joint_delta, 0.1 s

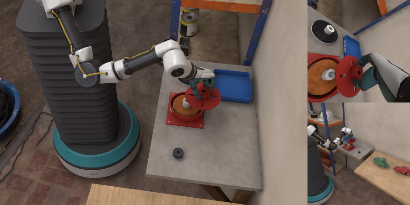R joints 19 37 97 49 -71 -43, 543 -405 991, 27 -22 -94, 74 67 6, 39, tips 15 19 124, 25 74 125, 6 73 125, -10 43 56, -22 41 51. Torso joints 427. Base. Camera 319 -1198 1884, 3 64 -77, 100 -3 1

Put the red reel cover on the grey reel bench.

R617434329464505396485t504538486i497479494m500481493r500500500l500500500 B500500500
